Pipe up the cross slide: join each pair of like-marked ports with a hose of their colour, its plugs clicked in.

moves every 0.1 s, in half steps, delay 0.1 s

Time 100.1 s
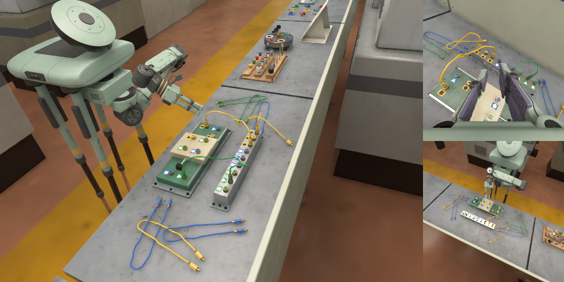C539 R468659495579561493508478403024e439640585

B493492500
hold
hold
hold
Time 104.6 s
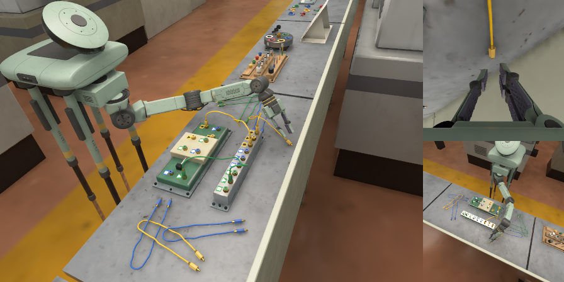C539 R568707508545575451588472537024e460691566

hold
hold
hold
R507522504502500501494
R513544509501498503500
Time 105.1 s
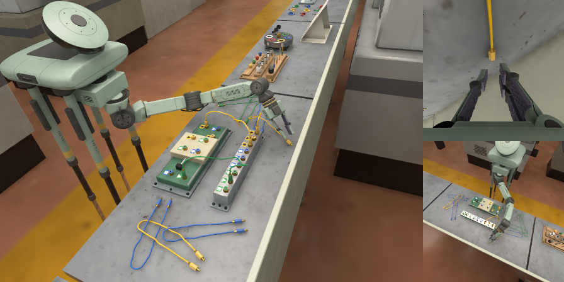C539 R568709508545575452588471537024e460692566

R513548509
R509534505
R503520499
R502512501
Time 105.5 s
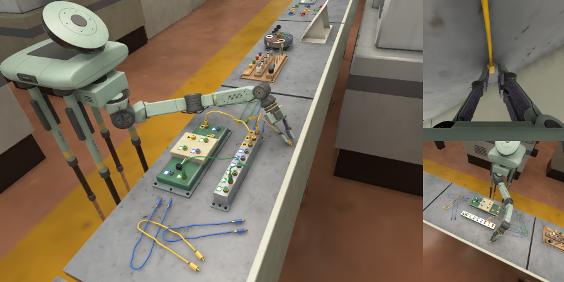C539 R571717509544576452588472538018e460695564

hold
hold
R500500500500500500482
hold
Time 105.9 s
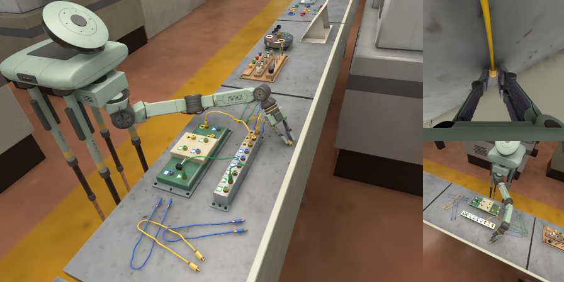C539 R571718510545576452588472538018e460696565

hold
hold
hold
hold
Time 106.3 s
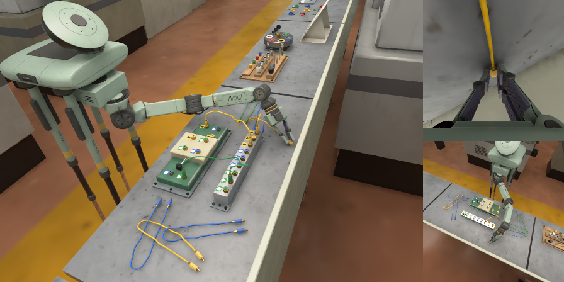C539 R571718510545576452588472538014e460696564

hold
hold
hold
hold
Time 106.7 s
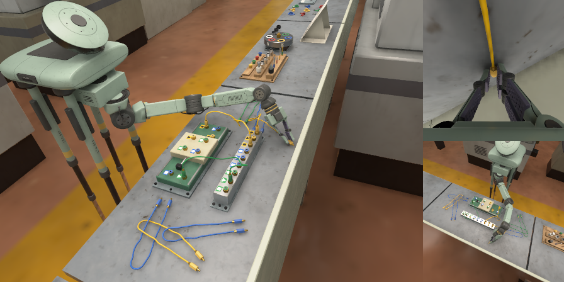C539 R571718510545576452588472538013e460696564

R498476499501502498500
R496448500503506495500
R491422500507516490500
R487412500513526484500
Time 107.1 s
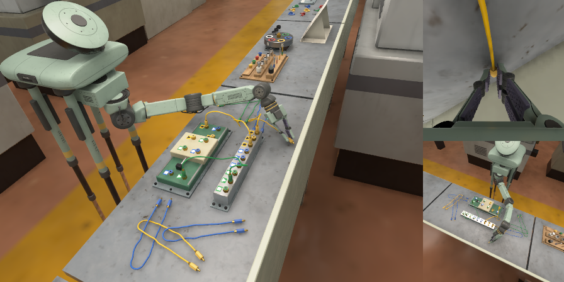C539 R570711510545575452589469534013e461691565

R484412501515530481500
R481412501515530481500
R481408501516530479500
R479408501516530479500
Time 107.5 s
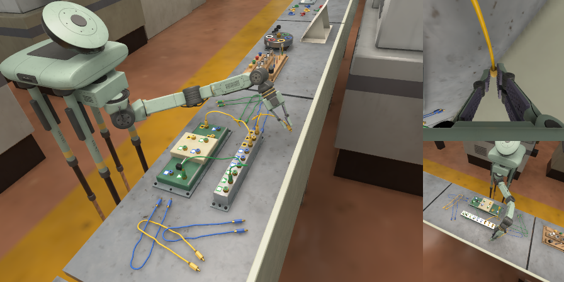C539 R567695510545574450589456514013e460684566

R478412502515530481500
R478410504515530481500
R476414503515530481500
R477412501516530479500e496458491
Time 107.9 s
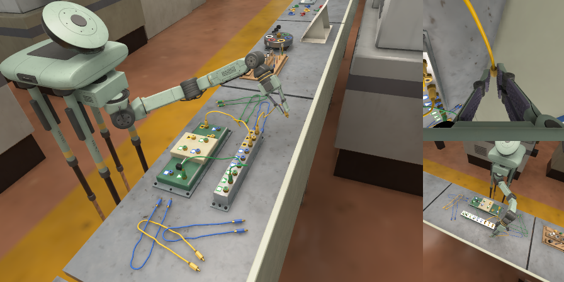C539 R562673510545573448580441486013e459671566

R475412500516530479500
R472414501516530479500
R470416502514528478500
R467414503514528478500
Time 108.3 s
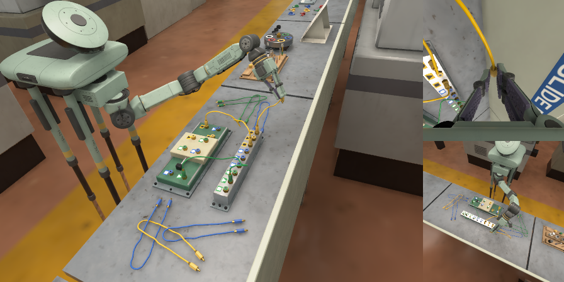C539 R557656511545572447566433465013e458663565

R457420505516528479500
R444430504516530477500
R427452505515530476500
R418474507514528478500
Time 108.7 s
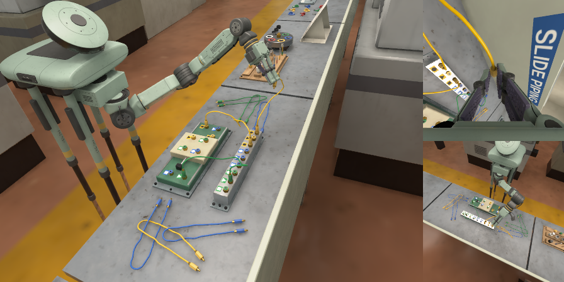C539 R547639511545570445544429445013e455655567

R410484508514530478500
R406488507516530479500
R408492508516528479500e480526548
R409496507516528479500
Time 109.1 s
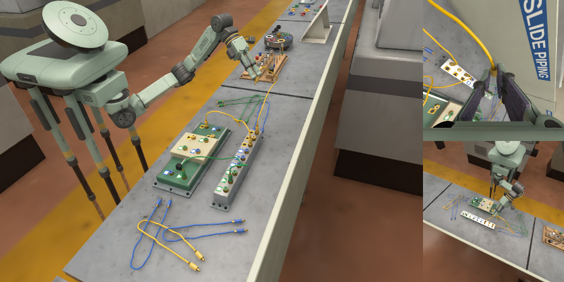C539 R529634513546568443519430431013e450659580

R409498507516530479500
R408502508516530479500
R408506508514528478500
R409512507514528478500
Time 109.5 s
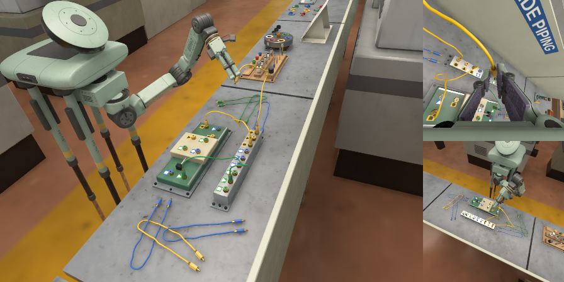C539 R509634514546567442492438422013e445665590

R416528506516528479500
R422546507516528477500e482556531
R441566505515528476500
R457582505515528476500
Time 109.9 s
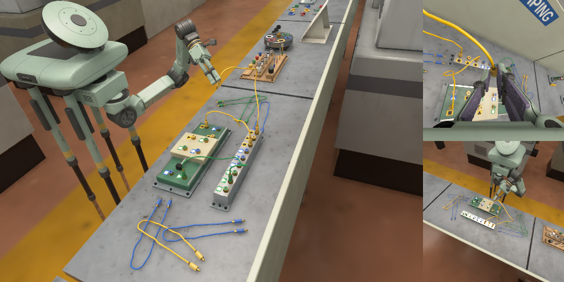C539 R491639516546565440466451420013e440674598

R471588503516528479500
R478592504516528477500
R483594502515526476500
R487594502516526474500
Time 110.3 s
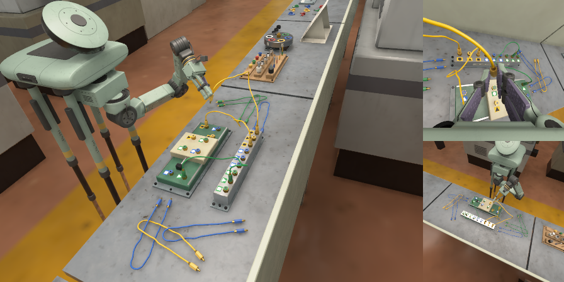C539 R483657517546564438442468425013e435692602

R492594503516526474500
R495592502515526476500e470596489
R495588502516524477500e470592484
R497582501516522479500e464582486
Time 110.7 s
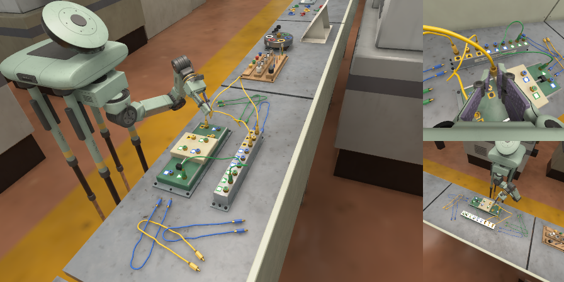C539 R481678517546562436425489435013e429714602

R497570501511516483500
R499554502505510491500
R499528502504504497500
R500508500
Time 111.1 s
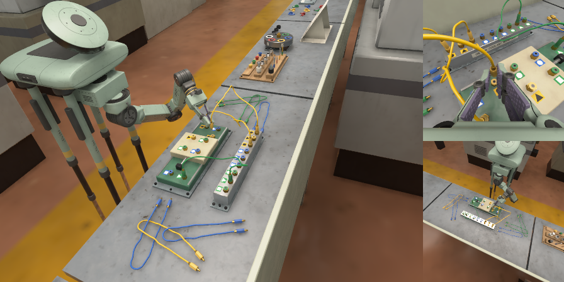C539 R481693517546561435417503445013e421729599

hold
hold
hold
hold
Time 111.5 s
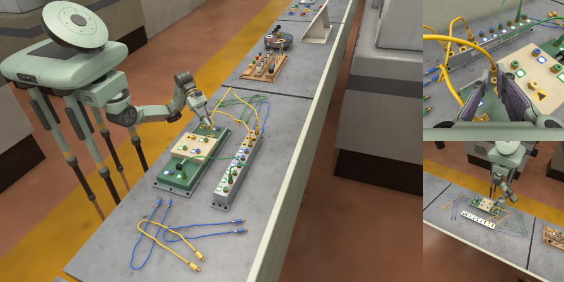C539 R481694517545562435416504445013e421729599

hold
R502500501
hold
hold
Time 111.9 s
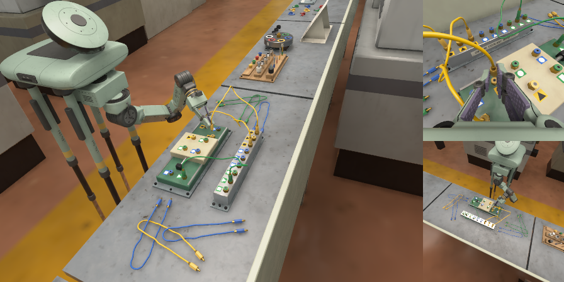C539 R481694518545561435416504445013e421729599

hold
hold
hold
R498514499
R499528497503500499500
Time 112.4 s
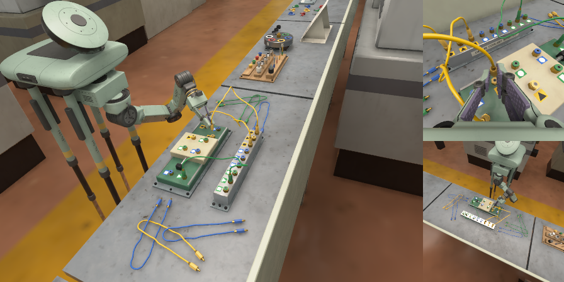C539 R481694518545561435416504445013e421729599

R501530498504500500500
R500524500
R500522500
R498522499
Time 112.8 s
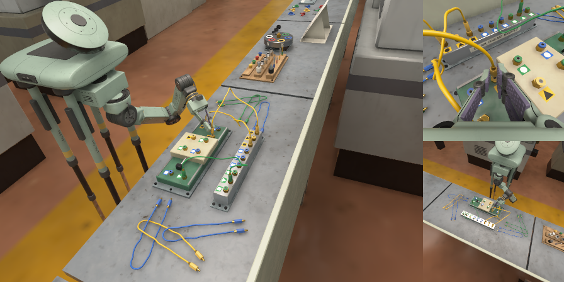C539 R481699517545563437417505445013e419733598

R500520500
R501524498504500505500
R502524496
R502528496508500506500
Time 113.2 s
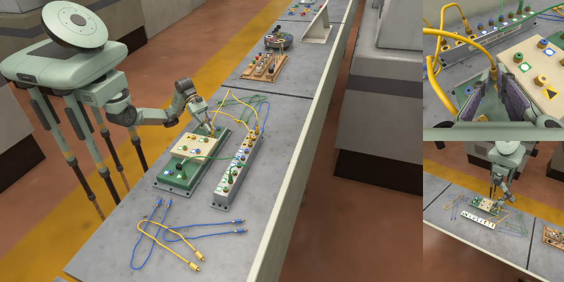C539 R481702517546561436417505445013e416737597

R504532497
R505536496509502509500
R505536496511500510500
R505530494510500507500
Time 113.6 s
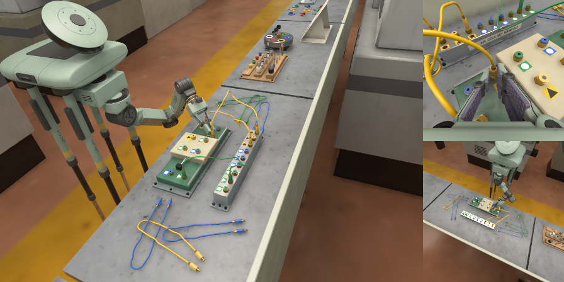C539 R481703518546562436417505445013e416737596

hold
hold
hold
hold
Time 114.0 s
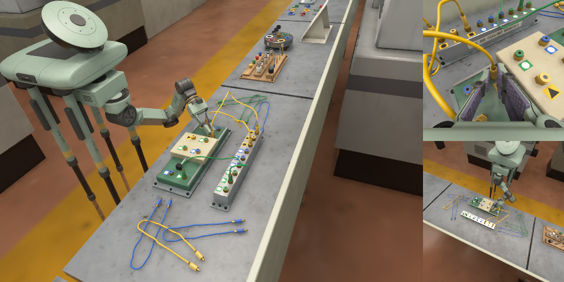C539 R481703517546563437417505445013e416737597

hold
hold
R504516497504500505500
R500506500502500501500
R500500500500500500500
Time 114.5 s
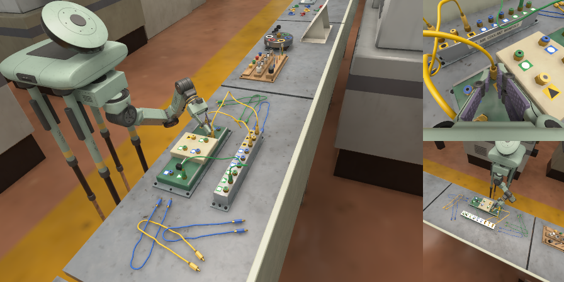C539 R481703517546563437417505445013e416737597

R500498500500500500511
hold
hold
hold
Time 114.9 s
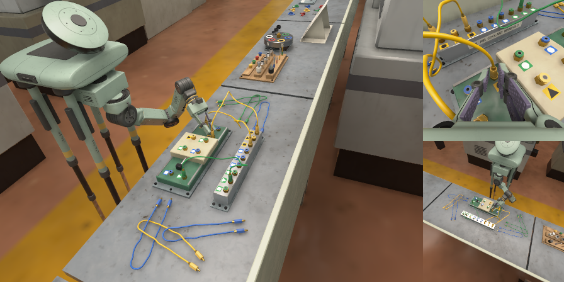C539 R481703517546563437417505445024e416736597

R499500502
R498498504
R495496504
R493490510
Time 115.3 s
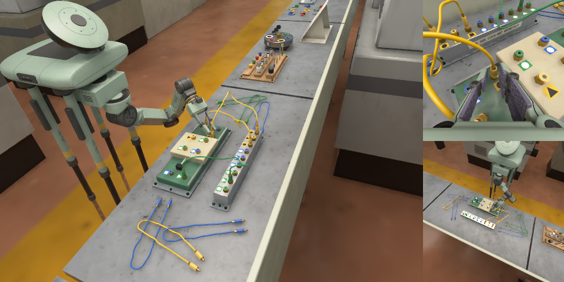C539 R480702518546563437417505445024e416736597

R489482517
R484474523
R476466524499498502500
R469450507493490510500
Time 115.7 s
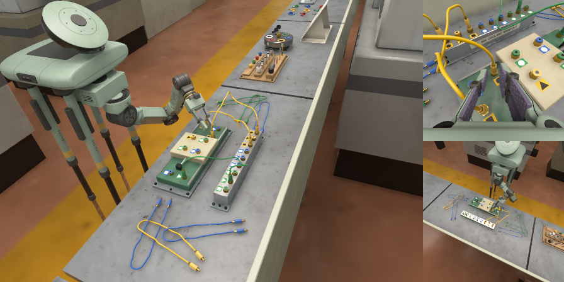C539 R477697522546563437417505444024e415733600

R464432488485482519500
R460426477481476524500
R460430477481476524500
R474456484488486514500
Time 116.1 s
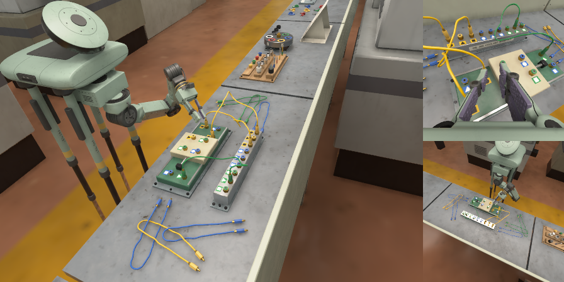C539 R468682519546562437428485432024e422718605

hold
hold
hold
hold
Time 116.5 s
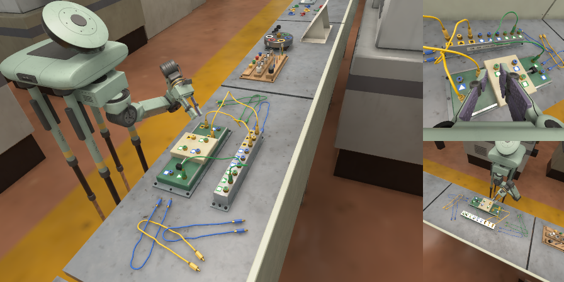C539 R467680518546562437429483431024e423716606

hold
R497472505
R493444510
R492430511
R492428511
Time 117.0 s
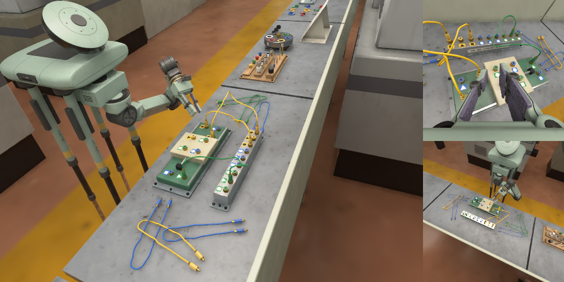C539 R466674519546562437429483431024e424710607

R493434510
R494448508
R497470505
hold
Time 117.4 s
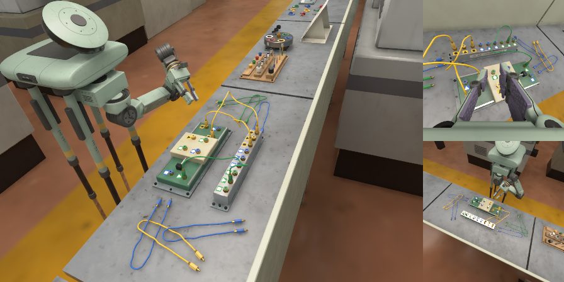C539 R465659521546562437429483431024e426696609

hold
hold
hold
B501501500
B504505500
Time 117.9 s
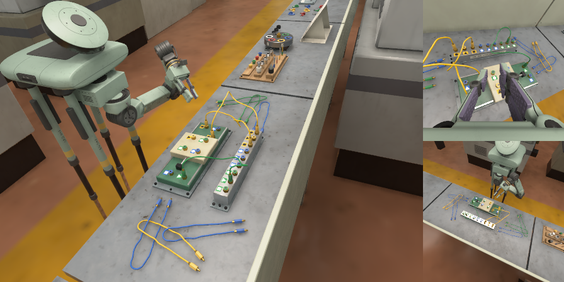C539 R465659522546562437429483432024e426696609

B511513500
B518522501
B524530501
B528534501
